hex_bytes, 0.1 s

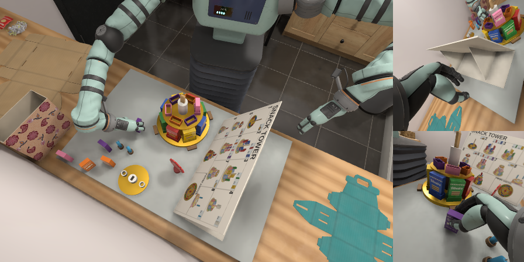R -197 764 392, 17 87 47, 94 -1 -34, 11, tips 13 28 104, 20 52 105, 5 52 105. L 367 586 303, 0 100 0, 84 0 55, 25, tips 12 -21 104, 20 -58 105, 5 -58 105. Base. Camera 825, 4 90 43, 100 -4 0

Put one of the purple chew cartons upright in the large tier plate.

8667FB7CD7D781281AFFF800800800800800800800800800800800800800800800B13800800800800800800800800800800800800
